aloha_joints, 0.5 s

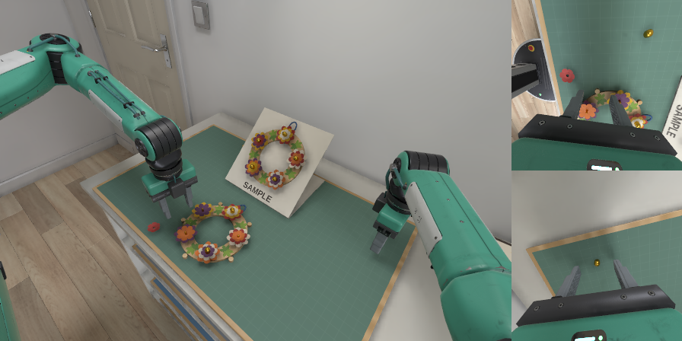R joints 83 32 -92 64 -93 82 -60, 743 -263 49, 0 0 -100, -100 -4 0, 64. L joints 92 41 -105 126 82 -78 -11, 441 140 65, 0 0 -100, 99 -11 0, 50. Torso joints 613. Base. Camera 266 -315 574, 53 54 -65, 72 -70 1
[1.602, 0.717, -1.840, 2.192, 1.434, -1.355, -0.192, 0.45, 1.454, 0.553, -1.609, 1.115, -1.619, 1.432, -1.040, 0.58, 0.613, 0.000, 0.000, 0.000]

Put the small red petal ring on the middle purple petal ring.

[1.574, 0.813, -1.895, 2.376, 1.334, -1.347, -0.066, 0.45, 1.453, 0.551, -1.610, 1.111, -1.619, 1.432, -1.042, 0.58, 0.613, 0.000, 0.000, 0.000]
